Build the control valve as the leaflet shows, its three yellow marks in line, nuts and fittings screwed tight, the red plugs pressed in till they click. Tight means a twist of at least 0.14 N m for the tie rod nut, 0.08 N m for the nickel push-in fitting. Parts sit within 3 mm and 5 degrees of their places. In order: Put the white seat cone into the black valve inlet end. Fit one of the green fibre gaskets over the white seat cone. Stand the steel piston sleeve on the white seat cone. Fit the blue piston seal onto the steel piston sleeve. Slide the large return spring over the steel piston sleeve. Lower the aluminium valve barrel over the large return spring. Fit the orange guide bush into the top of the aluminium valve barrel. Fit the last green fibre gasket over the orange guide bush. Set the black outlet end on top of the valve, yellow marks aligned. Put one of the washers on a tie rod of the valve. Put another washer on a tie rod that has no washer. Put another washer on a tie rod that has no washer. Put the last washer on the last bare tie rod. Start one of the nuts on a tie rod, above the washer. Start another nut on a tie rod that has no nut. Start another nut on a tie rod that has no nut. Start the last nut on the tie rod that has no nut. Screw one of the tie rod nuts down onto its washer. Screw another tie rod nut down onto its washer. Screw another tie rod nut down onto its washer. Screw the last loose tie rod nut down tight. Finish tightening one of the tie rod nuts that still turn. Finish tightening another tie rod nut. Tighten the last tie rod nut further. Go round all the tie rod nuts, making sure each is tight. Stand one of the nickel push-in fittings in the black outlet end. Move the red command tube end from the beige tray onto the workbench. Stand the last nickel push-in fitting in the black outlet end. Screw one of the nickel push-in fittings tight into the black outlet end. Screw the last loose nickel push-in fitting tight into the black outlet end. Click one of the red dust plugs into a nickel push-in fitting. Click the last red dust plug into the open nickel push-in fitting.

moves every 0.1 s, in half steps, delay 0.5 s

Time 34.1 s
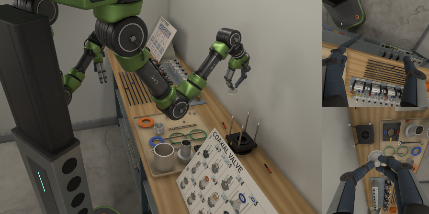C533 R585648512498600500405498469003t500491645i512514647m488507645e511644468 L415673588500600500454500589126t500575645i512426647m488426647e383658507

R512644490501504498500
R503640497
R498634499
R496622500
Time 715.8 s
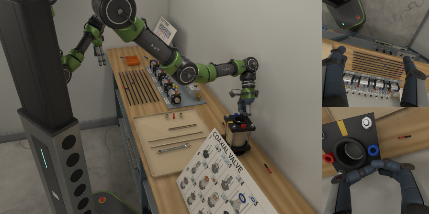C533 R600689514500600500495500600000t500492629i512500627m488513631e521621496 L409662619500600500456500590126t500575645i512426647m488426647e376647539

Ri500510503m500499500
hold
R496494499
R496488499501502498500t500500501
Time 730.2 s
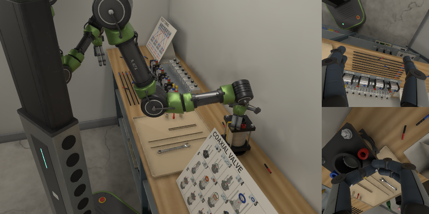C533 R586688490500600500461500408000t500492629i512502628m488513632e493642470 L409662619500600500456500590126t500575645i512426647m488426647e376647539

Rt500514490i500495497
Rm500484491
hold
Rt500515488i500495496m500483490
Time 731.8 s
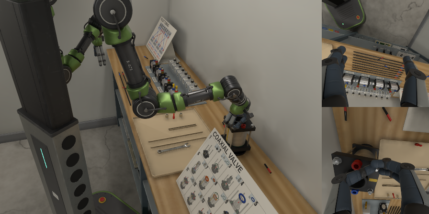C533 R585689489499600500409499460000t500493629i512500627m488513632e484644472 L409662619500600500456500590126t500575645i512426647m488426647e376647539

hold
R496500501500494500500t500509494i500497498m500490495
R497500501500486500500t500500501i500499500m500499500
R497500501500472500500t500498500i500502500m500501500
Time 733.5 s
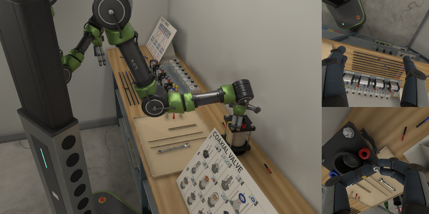C533 R586689490500600499472499404013t500484629i512513630m488515631e495641470 L409662619500600500456500590126t500575645i512426647m488426647e376647539

hold
hold
hold
Rt500504500i500495500m500495500
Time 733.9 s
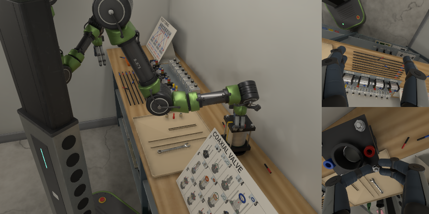C533 R586689491500600500492500400013t500484629i512514630m488515631e498640470 L409662619500600500456500590126t500575645i512426647m488426647e376647539

hold
Rt500504500m500495500
Rt500504500i500495500m500500499
Rt500504500i500495500
Rt500504500i500495500
Rt500504500
Rt500502499i500499499m500497499
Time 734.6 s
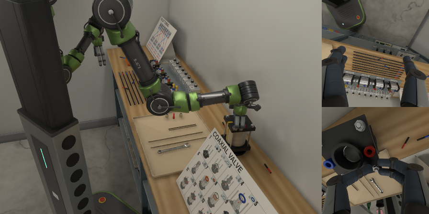C533 R586689490500600500492500400008t500487629i512512630m488513631e498640470 L409662619500600500456500590126t500575645i512426647m488426647e376647539

Rt500508494i500494496m500491496
Rt500513489i500491493m500487493
R496498499500506500500i500491494
R497498497500520500500t500514489i500493495m500485492
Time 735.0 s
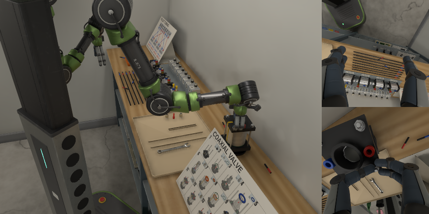C533 R586689490500600500492500400001t500491629i512506630m488513631e498640470 L409662619500600500456500590126t500575645i512426647m488426647e376647539

R495498496500534500500i500494496
R496498494501544498500i500493496m500484492
R496498494501540498500t500516488m500483491
R495498496501528498500
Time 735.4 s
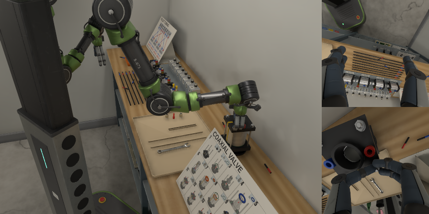C533 R586689491500600500492500400000t500493629i512502628m488514631e498640470 L409662619500600500456500590126t500575645i512426647m488426647e376647539

Ri500493495
R494498498500506500500
hold
hold
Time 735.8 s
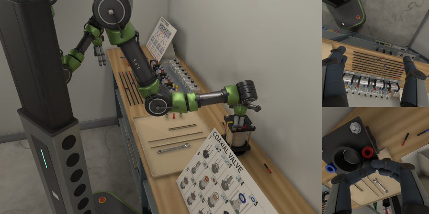C533 R586689490500600500482500402000t500493628i512500627m488514631e496641470 L409662619500600500456500590126t500575645i512426647m488426647e376647539

hold
R495498496500516500500
R495498496500528500500
R495498496500530500500
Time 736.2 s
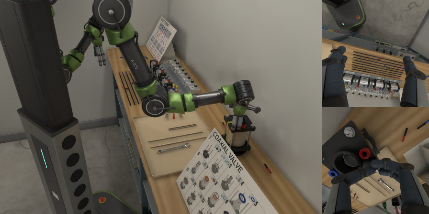C533 R586689490500600500468500405000t500493629i512499627m488514631e494641470 L409662619500600500456500590126t500575645i512426647m488426647e376647539

hold
hold
R496498499
hold
hold
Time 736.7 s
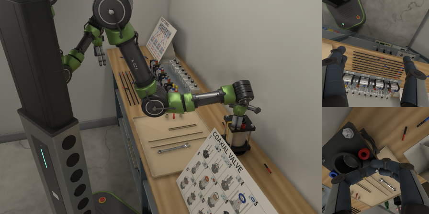C533 R586689490500600500464500407000t500493629i512499627m488514631e493642470 L410662619500600500456500590126t500575645i512426647m488426647e376647539

R496498499500514500500
R497498497500526500500
R495498496501538498500
R495498496501542498500
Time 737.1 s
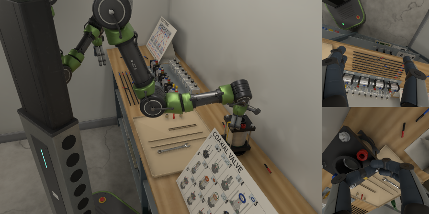C533 R586689490500600500454500411000t500493629i512499627m488514631e492642470 L409662619500600500456500590126t500575645i512426647m488426647e376647539

R495498496501532498500
hold
R496498499m500482490
hold
hold
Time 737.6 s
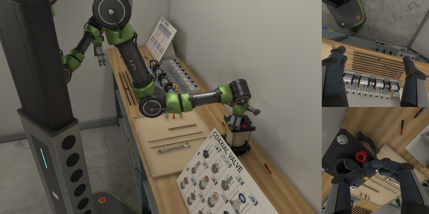C533 R586689490500600500446500416000t500493629i512499627m488514631e490643471 L409662619500600500456500590126t500575645i512426647m488426647e376647539

hold
R496498499500514500500
R496498499500526500500
R494498498498536499500
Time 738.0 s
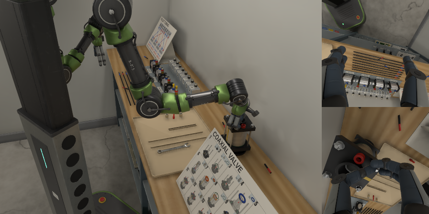C533 R586689489500600500435500424000t500493629i512499627m488514631e488643471 L409662619500600500456500590126t500575645i512426647m488426647e376647539

R494498498498536499500
R496498499500528500500
R496498499
hold
hold
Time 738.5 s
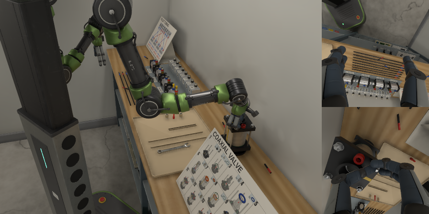C533 R586689489500600500433500426000t500493629i512499627m488514631e488643471 L409662619500600500456500590126t500575645i512426647m488426647e376647539

hold
hold
R496498499498512499500
R496498499498524499500
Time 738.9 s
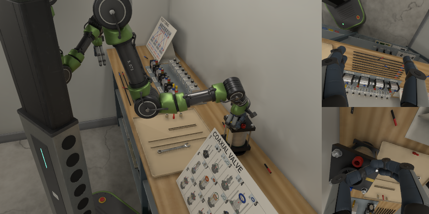C533 R585689489500600500421499439000t500493629i512499627m488514631e486644471 L409662619500600500456500590126t500575645i512426647m488426647e376647539

R494498498499534497500
R494498498501536498500
R494498498501528498500
hold
hold
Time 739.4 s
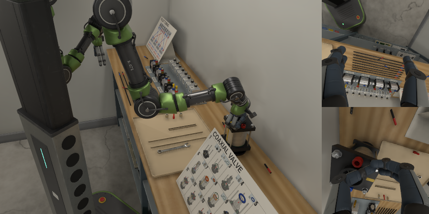C533 R585689489500600500419499441000t500493629i512499627m488514631e486644471 L409662619500600500456500590126t500575645i512426647m488426647e376647539

R496498499500504500500t500516488m500481488
hold
hold
Rt500512491i500495496m500485491
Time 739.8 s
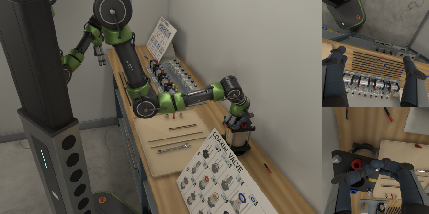C533 R585689489500600499411500455000t500493629i512499627m488514631e484644472 L409662619500600500456500590126t500575645i512426647m488426647e376647539

Rt500504498i500498499m500494498
Rt500499500i500501500m500501500
Rt500498500i500502500m500502500
Rt500496500i500503500m500504500
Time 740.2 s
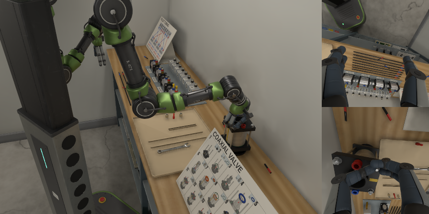C533 R585689489500600500409500458000t500493629i512499627m488514632e484644472 L409662619500600500456500590126t500575645i512426647m488426647e376647539

Rt500494500i500511501m500506500
Ri500512502m500502500
Rt500496500i500511502m500498499
Rm500496499
R498494499i500503501
R498486499
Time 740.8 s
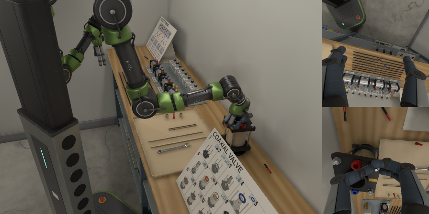C533 R585689489500600500409500458001t500490629i512501628m488516632e484644472 L409662619500600500456500590126t500575645i512426647m488426647e376647539

R498476499500492500500
R497466501500480500500
R497468503500456500500
R496474507500432500500
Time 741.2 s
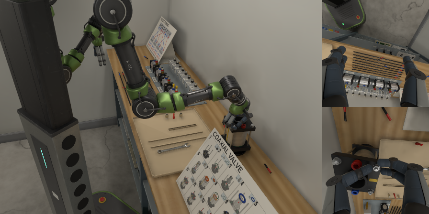C533 R585689489500600500409500458013t500485629i512513630m488516631e484644472 L409662619500600500456500590126t500575645i512426647m488426647e376647539

R495484509500412500500
R496492511501400498500
R498496512501396496500
R497498514500392494500
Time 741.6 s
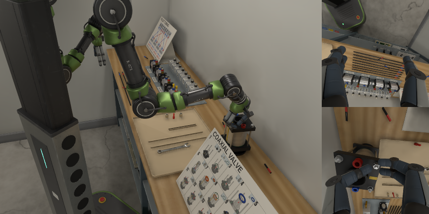C533 R585686489500600499411500455013t500485629i512514630m488515631e484644472 L409662619500600500456500590126t500575645i512426647m488426647e376647539

R495498513501392492500
R495498513499392489500
R494498513499392485500
R494498513498394480500
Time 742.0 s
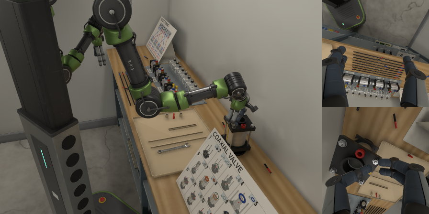C533 R584683490500600499435499424013t500485629i512514630m488515631e488643471 L409662619500600500456500590126t500575645i512426647m488426647e376647539

R494498511498408476500
R493498508496424473500
R493498508495438471500
R492498506495444471500
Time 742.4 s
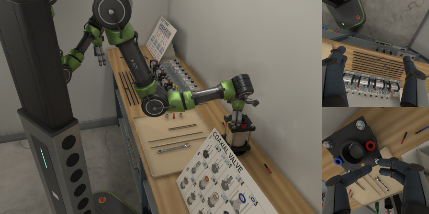C533 R584683492504600499487500401013t500485629i512514630m488515631e494641471 L409662619500600500456500590126t500575645i512426647m488426647e376647539

R492498506492446468500
R492498506491448463500
R492500506490448461500
R494500506487448458500
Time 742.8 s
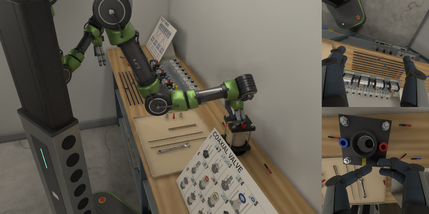C533 R584683494514599502533498406013t500485629i512514630m488515631e496641471 L409662619500600500456500590126t500575645i512426647m488426647e376647539

R493500508479438457500
R492500510469426454500
R492500510461416455500
R492502512453412458500
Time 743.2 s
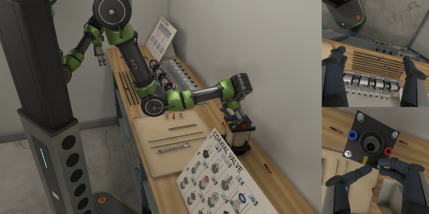C533 R583683495531595506561485422013t500485629i512514630m488515631e492642471 L409662619500600500456500590126t500575645i512426647m488426647e376647539

R494500513446410467500
R494500513441412475500
R495498513439412481500
R495498513438414485500
